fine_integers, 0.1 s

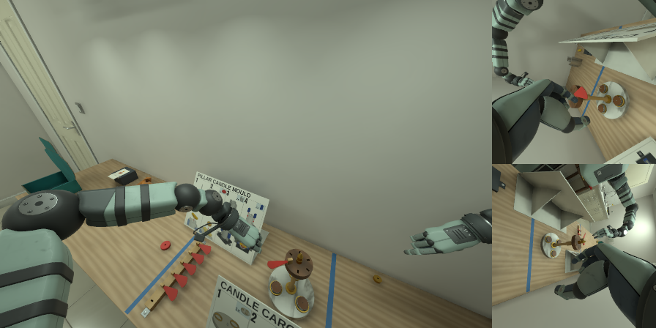R 442 -436 322, 35 11 -93, -28 96 1, 33, tips 13 7 104, 13 71 105, 5 36 62, -9 34 55. L 450 13 266, 25 -25 -93, 52 85 -9, 20, tips 13 -17 104, 12 -62 105, 5 -37 62, -8 -34 55. Base. Camera 145 7 747, 85 7 -51, 8 -100 0
44239,-43570,32155,-3873,27396,833,3350,1258,750,10448,1259,7094,10547,528,3625,6191,-874,3392,5544,44994,1255,26591,7465,27135,-2564,1996,1271,-1685,10416,1249,-6229,10545,548,-3653,6230,-825,-3379,5534,0,0,0

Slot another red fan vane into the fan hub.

44221,-43651,32110,-3870,27399,834,3391,1270,682,10448,1252,7135,10547,530,3624,6161,-795,3428,5476,45103,7055,25518,3253,27654,-1608,2002,1294,-1720,10418,1249,-6165,10542,547,-3654,6241,-825,-3394,5510,-6,-7,-2
